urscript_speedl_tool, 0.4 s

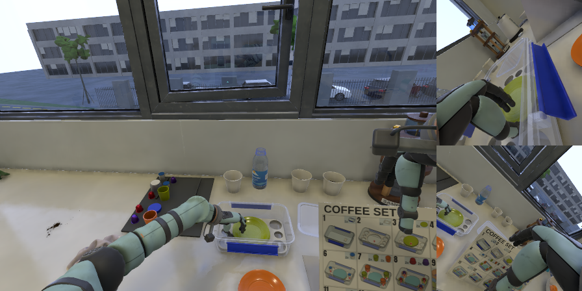R 237 208 230, 0 100 0, 38 0 93, 81, tips 13 -10 103, 18 89 104, 3 90 105. L 34 600 527, 19 98 8, -90 21 -38, 28, tips 13 -18 104, 18 -59 105, 4 -59 105. Base. Camera 1393, -2 43 90, 100 5 0

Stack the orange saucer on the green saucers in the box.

speedl(in_tool([0.001, -0.001, -0.001, 0.00, 0.00, 0.00]), a=5) # right
rq_move(0) # right
set_thumb([0.000, 0.000, 0.000]) # right
set_index([0.000, 0.000, 0.000]) # right
set_middle([0.000, 0.000, 0.000]) # right
speedl(in_tool([-0.020, -0.022, -0.139, 0.00, 0.00, 0.00]), a=5) # left
rq_move(166) # left
set_thumb([0.000, 0.000, 0.000]) # left
set_index([0.000, 0.000, 0.000]) # left
set_middle([0.000, 0.000, 0.000]) # left
set_base([0.000, 0.000, 0.000])
